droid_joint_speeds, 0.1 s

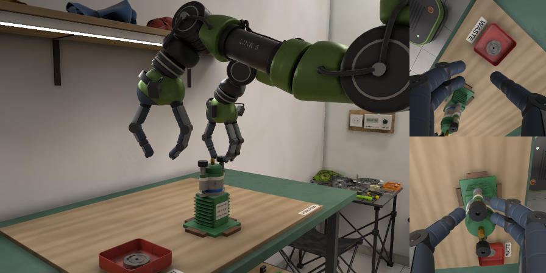R joints -21 22 74 -16 -59 -155, 641 -35 199, 0 0 -100, -100 1 0, 32, tips 0 -25 145, 12 24 146, -12 24 147. L joints -2 9 102 -22 -77 -147, 569 244 254, 0 0 -100, 84 54 0, 32, tips 0 25 145, 12 -24 147, -12 -24 147. Torso joints 834. Base. Camera 60 715 366, 64 -76 -12, -76 -65 0

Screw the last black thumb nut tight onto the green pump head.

[0.00, 0.00, 0.00, 0.00, 0.00, 0.00, 0.84, 0.000, 0.000, 0.000, 0.000, 0.000, 0.000, 0.000, 0.000, 0.000, 0.00, 0.00, 0.00, 0.00, 0.00, 0.00, 0.75, 0.000, 0.000, 0.000, 0.000, 0.000, 0.000, 0.000, 0.000, 0.000, 0.000, 0.000, 0.000, 0.00]
